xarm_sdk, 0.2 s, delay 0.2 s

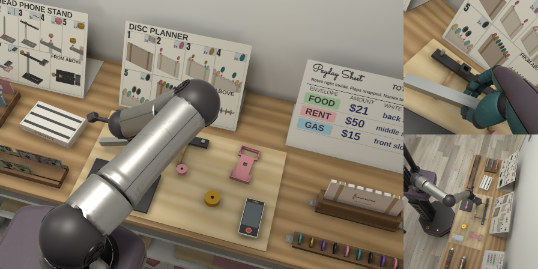R 566 103 107, -7 2 -100, 100 1 -7, 15, tips 15 31 124, 24 61 125, 7 62 125, -10 41 57, -22 41 52. Base. Camera -233 -294 1359, 57 13 -81, 27 -96 3
arm.set_servo_cartesian([566.4, 103.0, 107.3, -176.1, -1.0, 90.4])
arm.set_gripper_position(133)
arm.move_thumb(15.3, 31.5, 124.2)
arm.move_index(23.6, 61.2, 125.1)
arm.move_middle(6.9, 61.9, 125.0)
arm.move_ring(-10.2, 41.3, 57.0)
arm.move_little(-21.7, 41.4, 51.6)
base.move(0.0, 0.0, 0.0)

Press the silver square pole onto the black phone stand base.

arm.set_servo_cartesian([517.1, 132.7, 158.2, -172.3, 18.9, 93.2])
arm.set_gripper_position(1)
arm.move_thumb(16.3, 47.1, 119.5)
arm.move_index(22.3, 52.8, 122.4)
arm.move_middle(6.3, 54.2, 121.9)
arm.move_ring(-10.6, 41.6, 56.8)
arm.move_little(-21.0, 40.7, 52.0)
